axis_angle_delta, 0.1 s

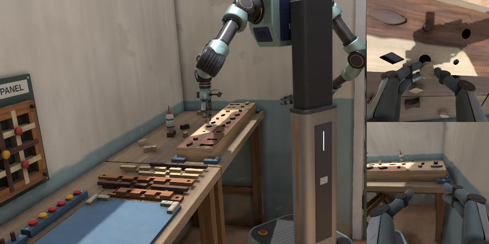R 334 -214 75, 65 73 -21, 75 -67 0, 58, tips 0 -38 146, 12 37 147, -12 37 147. L 226 367 103, -9 9 -99, -72 69 13, 22, tips 0 20 146, 12 -20 147, -12 -19 147. Base. Camera -1364 1253 534, 88 -42 -23, -45 -89 -9

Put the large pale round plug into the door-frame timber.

right position: 0.0 0.0 0.0; rotation: 0.97 -0.24 0.08 0.1; gripper: 5.8; thumb: 0.0 0.0 0.0; index: 0.0 0.0 0.0; middle: 0.0 0.0 0.0
left position: -0.6 -0.7 -0.7; rotation: 0.03 -0.98 0.21 0.1; gripper: 0.7; thumb: 0.0 -0.6 -0.2; index: 0.0 0.4 -0.1; middle: 0.0 0.6 -0.2
